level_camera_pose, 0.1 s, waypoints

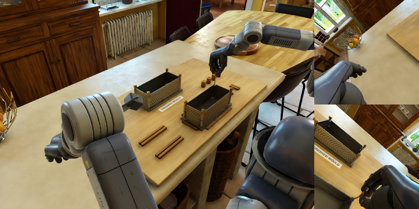R 266 506 931, 0 100 2, -72 -2 69, 7, tips 16 35 124, 21 59 125, 3 54 125, -13 51 121, -28 53 109. L -164 408 325, 0 100 0, 75 0 -66, 96, tips 15 12 123, 21 -106 124, 4 -106 125, -13 -107 122, -28 -104 102. Base. Camera 677, -1 60 80, 100 1 0
R566627483500600502428498569007t500500500i500500500m500500500r500500500l500500500 L459602331500600500575500434096t500500500i500500500m500500500r500500500l500500500 B500500500

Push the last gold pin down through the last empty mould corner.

R566628483500600503428498569000t501507499i500495498r500501500l500501500
